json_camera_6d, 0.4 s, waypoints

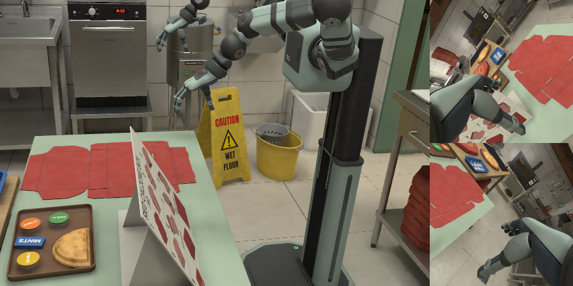R -154 -347 1833, -5 89 45, -98 4 -20, 81, tips 13 -10 103, 18 89 104, 3 90 105, -11 90 102. L -57 -100 1399, -5 89 44, 98 -4 20, 81, tips 13 10 103, 18 -89 104, 3 -89 105, -11 -90 102. Base. Camera 1674, 5 -90 -44
{"right": {"position": [-0.154, -0.347, 1.833], "rotation": [0.197, 0.448, -0.872, -0.979, 0.041, -0.199], "gripper": 0.081, "thumb": [0.013, -0.010, 0.103], "index": [0.018, 0.089, 0.104], "middle": [0.003, 0.090, 0.105], "ring": [-0.011, 0.090, 0.102]}, "left": {"position": [-0.057, -0.100, 1.399], "rotation": [-0.196, -0.446, 0.873, 0.979, -0.041, 0.198], "gripper": 0.081, "thumb": [0.013, 0.010, 0.103], "index": [0.018, -0.089, 0.104], "middle": [0.003, -0.089, 0.105], "ring": [-0.011, -0.090, 0.102]}, "base": [0.000, 0.000, 0.000]}

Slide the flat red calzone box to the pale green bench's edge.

{"right": {"position": [-0.161, -0.348, 1.843], "rotation": [0.195, 0.440, -0.876, -0.980, 0.045, -0.196], "gripper": 0.081, "thumb": [0.013, -0.010, 0.103], "index": [0.018, 0.089, 0.104], "middle": [0.003, 0.090, 0.105], "ring": [-0.011, 0.090, 0.102]}, "left": {"position": [-0.063, -0.104, 1.406], "rotation": [-0.196, -0.439, 0.877, 0.980, -0.045, 0.196], "gripper": 0.081, "thumb": [0.013, 0.010, 0.103], "index": [0.018, -0.089, 0.104], "middle": [0.003, -0.089, 0.105], "ring": [-0.011, -0.090, 0.102]}, "base": [0.000, -0.001, -0.001]}
